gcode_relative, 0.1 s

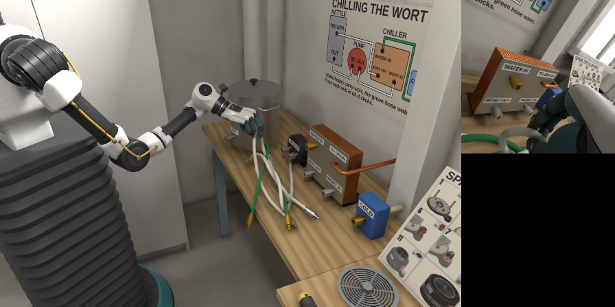R 533 -414 202, 23 -32 -92, 24 -90 37, 0, tips 15 41 123, 23 56 125, 6 56 125, -10 42 56, -22 42 51. Base. Camera -258 -1028 726, 63 59 -51, 66 -75 -5

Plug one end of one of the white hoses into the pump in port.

G4 P0
